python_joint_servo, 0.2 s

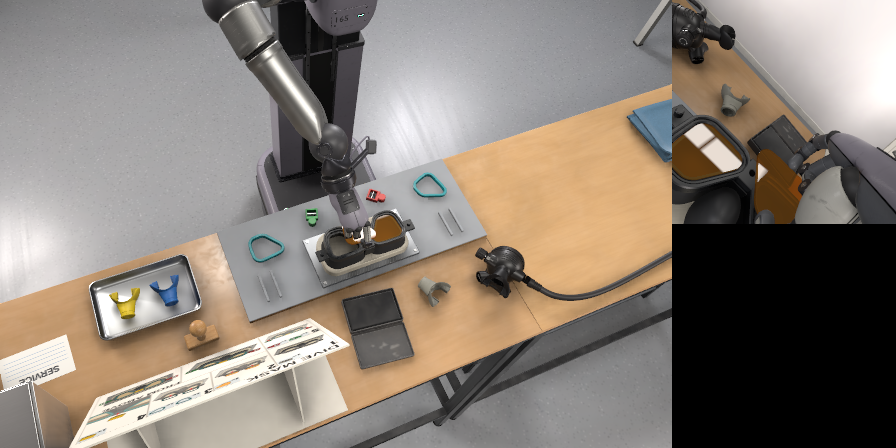R joints 132 30 24 97 93 21 -119, 590 -146 109, 0 10 -100, 100 5 1, 31, tips 14 10 92, 13 70 91, 5 38 53, -8 37 48. Torso joints 825. Base. Camera 1108 -427 1163, -45 20 -87, 33 94 5
arm.servo_j([2.303, 0.516, 0.424, 1.685, 1.618, 0.366, -2.068])
arm.gripper.move(0.031)
arm.move_thumb(0.014, 0.010, 0.092)
arm.move_index(0.013, 0.070, 0.091)
arm.move_middle(0.005, 0.038, 0.053)
arm.move_ring(-0.008, 0.037, 0.048)
torso.move(0.825)
base.move(0.000, 0.000, 0.000)

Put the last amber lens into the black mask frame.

arm.servo_j([2.274, 0.553, 0.386, 1.665, 1.596, 0.338, -2.144])
arm.gripper.move(0.016)
arm.move_thumb(0.013, 0.017, 0.090)
arm.move_index(0.014, 0.061, 0.089)
arm.move_ring(-0.008, 0.036, 0.048)
